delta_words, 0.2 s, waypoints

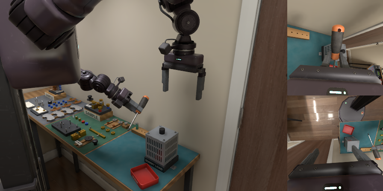R 117 226 626, 0 100 0, -76 0 65, 110. L -31 410 884, 77 63 -3, 48 -61 -63, 26. Base. Camera 647, 0 36 93, 100 1 0

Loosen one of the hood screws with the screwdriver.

R down 1 away 2 tipaway 0 close 40 L right 18 up 20 near 13 tipaway 7 cw 13 tipright 9 close 26 B500500500
